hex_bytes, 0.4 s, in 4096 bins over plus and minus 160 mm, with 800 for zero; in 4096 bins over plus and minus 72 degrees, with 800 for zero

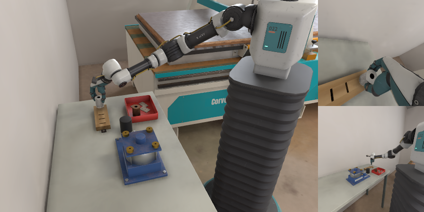R -319 672 1143, 0 100 0, -84 0 55, 33, tips 15 23 124, 24 71 126, 6 70 125, -10 40 60, -21 40 54. Base. Camera 754, 0 53 85, 100 1 0

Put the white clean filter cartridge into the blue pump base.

8F65046A17FB8017DED088008008008008008008008008008018067EF7F980C7E1800800800
